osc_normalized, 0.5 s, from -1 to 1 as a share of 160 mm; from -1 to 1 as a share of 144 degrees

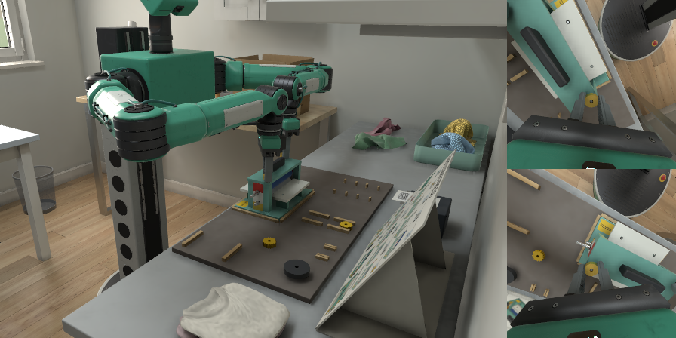R 505 -99 136, -2 0 -100, -59 81 1, 23. L 459 91 136, -1 0 -100, -77 64 1, 23. Base. Camera 998 -1008 546, -48 80 -36, 86 51 1

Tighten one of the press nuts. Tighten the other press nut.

[-0.001, 0.002, 0.000, -0.001, 0.001, -0.422, 1.00, 0.002, 0.002, -0.007, -0.003, 0.000, -0.419, 1.00, 0.000, 0.000, 0.000]
